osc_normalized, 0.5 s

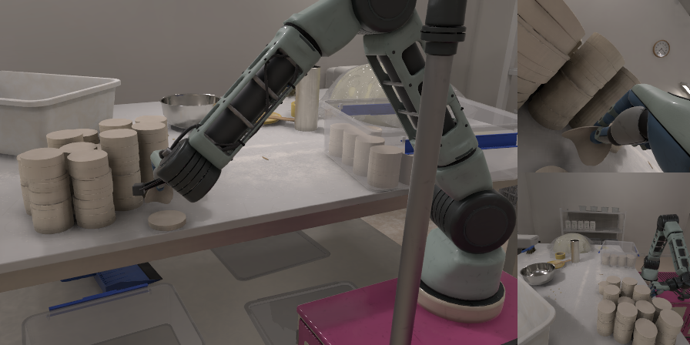R 545 490 64, 58 -2 -82, 82 0 58, 0, tips 13 35 106, 15 45 106, 5 37 57, -8 34 51, -18 34 46. Camera -353 680 421, 85 -39 -35, -41 -91 1

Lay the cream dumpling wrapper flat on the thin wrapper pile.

[-0.240, 0.009, -0.124, 0.005, -0.130, -0.004, 1.00, 0.000, 0.000, 0.000, 0.000, 0.000, 0.000, 0.000, 0.000, 0.000, 0.000, 0.000, 0.000, 0.000, 0.000, 0.000]
